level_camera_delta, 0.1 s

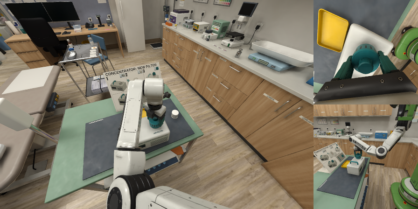R -8 485 320, 0 100 0, 82 0 -57, 68. Camera 655, 0 74 67, 100 0 0

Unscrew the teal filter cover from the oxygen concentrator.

R500500500499500500512
